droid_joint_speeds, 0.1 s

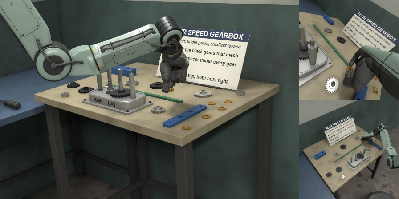R joints 34 19 86 34 -88 -51, 595 -187 58, -5 11 -99, 92 40 0, 11, tips 23 35 129, 23 76 131, 8 54 76, -13 51 67. Torso joints 690. Base. Camera -426 -1104 494, 67 67 -32, 69 -72 -6

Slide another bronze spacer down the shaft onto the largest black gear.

[-0.19, -0.19, 0.78, 0.02, -0.50, 0.31, 1.00, 0.000, 0.000, 0.000, 0.000, 0.000, 0.000, 0.000, 0.000, 0.000, 0.000, 0.000, 0.000, 0.000, 0.000, 0.000, 0.00]
